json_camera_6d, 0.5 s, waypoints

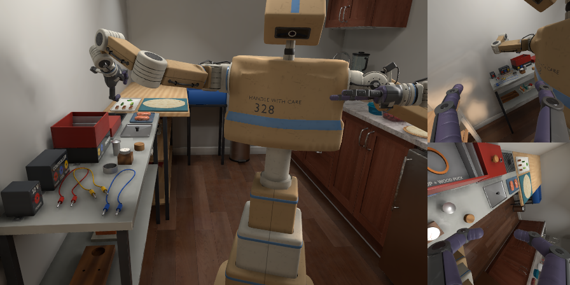R -380 -217 1260, 2 33 94, 31 -90 31, 49, tips 0 -33 131, 0 33 132. L 351 -130 837, -98 -2 17, 17 -6 98, 126, tips 0 75 146, 0 -74 147. Base. Camera 525, 3 -94 -34
{"right": {"position": [-0.380, -0.217, 1.260], "rotation": [-0.952, -0.281, 0.121, 0.306, -0.900, 0.311], "gripper": 0.049, "thumb": [0.000, -0.033, 0.131], "index": [0.000, 0.033, 0.132]}, "left": {"position": [0.351, -0.130, 0.837], "rotation": [0.005, -0.998, -0.063, 0.173, -0.062, 0.983], "gripper": 0.126, "thumb": [0.000, 0.075, 0.146], "index": [0.000, -0.074, 0.147]}, "base": [0.000, 0.000, 0.000]}

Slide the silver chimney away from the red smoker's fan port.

{"right": {"position": [-0.392, -0.201, 1.274], "rotation": [-0.969, -0.238, -0.066, 0.100, -0.623, 0.776], "gripper": 0.049, "thumb": [0.000, -0.034, 0.132], "index": [0.000, 0.033, 0.132]}, "left": {"position": [0.351, -0.130, 0.838], "rotation": [0.004, -0.998, -0.063, 0.173, -0.062, 0.983], "gripper": 0.126, "thumb": [0.000, 0.075, 0.146], "index": [0.000, -0.074, 0.147]}, "base": [0.000, 0.000, 0.000]}
